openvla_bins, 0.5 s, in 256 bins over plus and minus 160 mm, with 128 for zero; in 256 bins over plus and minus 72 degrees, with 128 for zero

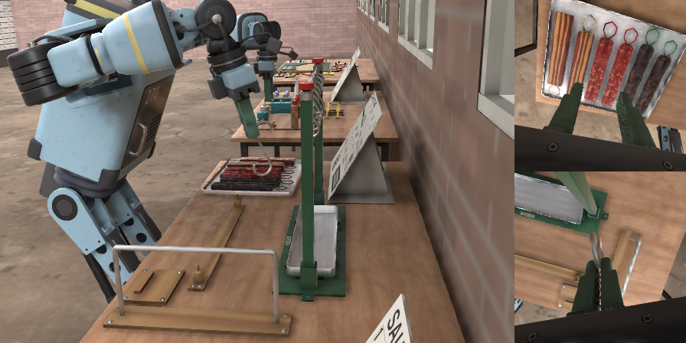R -10 -75 1022, 30 89 34, 33 24 -91, 4. L 39 -248 1868, 4 95 30, -15 30 -94, 40. Base. Camera 576, -4 -96 -29

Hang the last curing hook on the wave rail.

156 67 178 131 163 133 0 128 128 128 128 128 128 93 128 128 128
